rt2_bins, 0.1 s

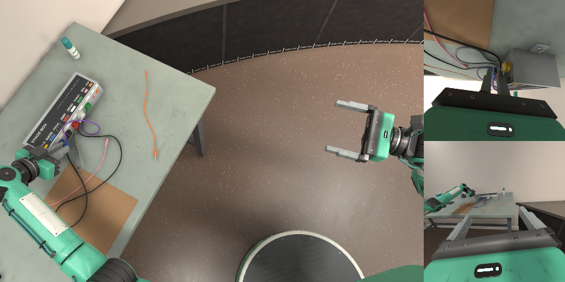R 510 -67 246, 56 82 -7, 83 -56 5, 110. L 739 662 47, 54 -46 -70, 68 73 4, 12. Camera 340 288 959, 30 -8 -95, -29 -96 -1

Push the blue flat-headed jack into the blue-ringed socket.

0 128 128 128 128 128 128 0 125 126 129 133 126 134 254
